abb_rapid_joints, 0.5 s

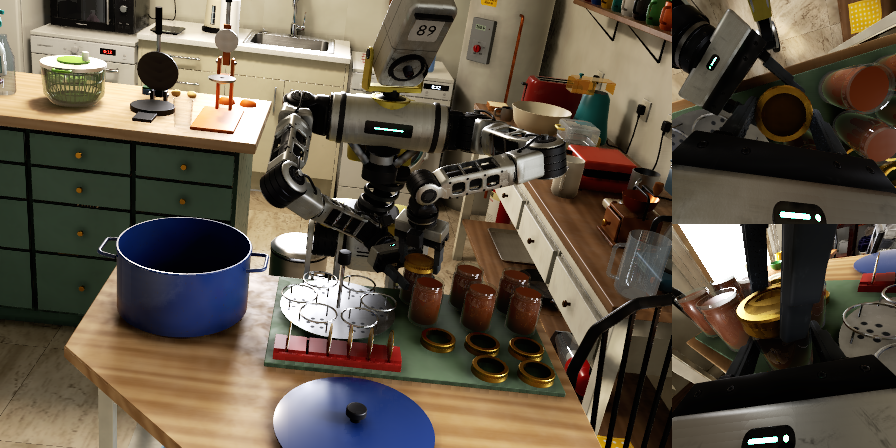R joints 75 5 -132 117 -25 -86 -63, 358 92 59, 79 57 -21, 58 -81 0, 67. L joints 99 25 -107 103 -73 87 -135, 357 92 106, -26 14 -96, 49 87 0, 72. Torso joints 447. Base. Camera 1859 -167 817, -92 4 -39, -1 99 12
T_ROB_R: MoveAbsJ [74.5,5.2,-131.5,117.4,-25.5,-86.0,-62.8], vmax, fine, tool0;
T_ROB_R: g_MoveTo 66.8;
T_ROB_L: MoveAbsJ [98.5,24.8,-106.7,102.9,-72.7,87.5,-134.6], vmax, fine, tool0;
T_ROB_L: g_MoveTo 71.9;
Set_torso [447.3];
Set_base [0.0,0.0,0.0];

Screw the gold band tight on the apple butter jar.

T_ROB_R: MoveAbsJ [74.7,5.2,-131.4,117.5,-25.3,-85.6,-62.8], vmax, fine, tool0;
T_ROB_R: g_MoveTo 60.7;
T_ROB_L: MoveAbsJ [98.7,20.6,-106.9,106.9,-81.9,91.2,-166.5], vmax, fine, tool0;
T_ROB_L: g_MoveTo 63.0;
Set_base [0.0,-0.1,0.0];
